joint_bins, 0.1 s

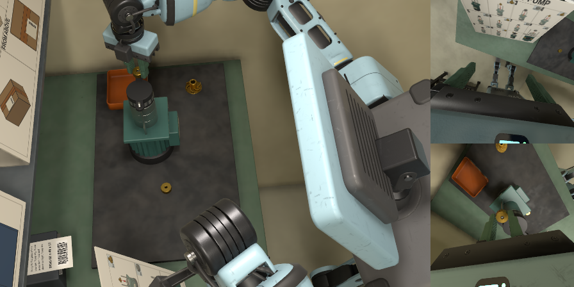R joints -9 119 44 80 -68 96 -42, 504 -505 266, 0 0 -100, -79 61 0, 25. L joints 161 23 -86 78 127 -116 65, 442 122 460, 0 0 -100, 0 -100 0, 110. Torso joints 373. Base. Camera 488 420 1337, -9 -54 -84, -98 22 -4

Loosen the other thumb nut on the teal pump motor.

120 126 140 127 123 132 86 36 128 128 128 128 128 128 128 255 128 128 128 128
